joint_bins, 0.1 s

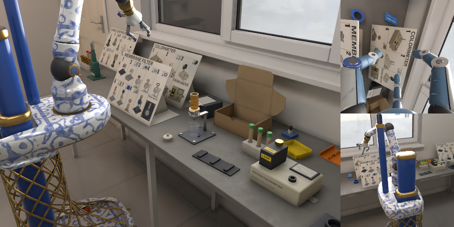R joints -20 14 11 98 -6 32 44, 564 286 369, 52 29 -80, 85 -24 47, 76, tips 0 -46 147, 40 23 147, -40 23 146. Torso joints 536. Base. Camera -245 -1215 689, 49 76 -43, 83 -56 -3

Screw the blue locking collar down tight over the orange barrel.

128 128 128 128 128 128 128 138 128 128 128 128 128 128 128 128 128 128 132 144 130
